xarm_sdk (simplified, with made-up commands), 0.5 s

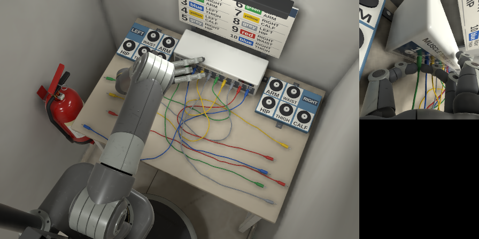R 710 139 41, 76 -46 -47, 7 -65 75, 4, tips 0 -15 156, 30 97 175, 0 12 159, -30 97 175. Base. Camera 61 -271 1470, 29 21 -93, 52 -85 -3
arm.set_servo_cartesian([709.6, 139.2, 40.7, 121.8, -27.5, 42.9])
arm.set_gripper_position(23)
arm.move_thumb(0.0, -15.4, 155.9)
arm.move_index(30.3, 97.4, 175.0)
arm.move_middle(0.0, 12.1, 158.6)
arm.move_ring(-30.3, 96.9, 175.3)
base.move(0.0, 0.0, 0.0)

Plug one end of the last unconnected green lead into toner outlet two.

arm.set_servo_cartesian([710.4, 140.1, 43.1, 121.2, -27.7, 43.1])
arm.set_gripper_position(28)
arm.move_thumb(0.0, -16.6, 156.1)
arm.move_index(30.3, 96.8, 175.7)
arm.move_middle(0.0, 12.9, 158.7)
arm.move_ring(-30.3, 96.7, 175.2)
base.move(0.4, 0.0, 0.0)
